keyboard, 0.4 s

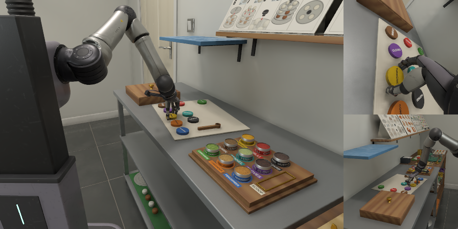R -1 394 954, 0 100 0, 40 0 91, 62, tips 12 2 104, 20 76 106, 5 77 105, -9 34 56. Base. Camera 416, 0 38 92, 100 0 0

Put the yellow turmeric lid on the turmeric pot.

> x15 thumb 0 8 0 index 0 -7 0 middle 0 -9 0
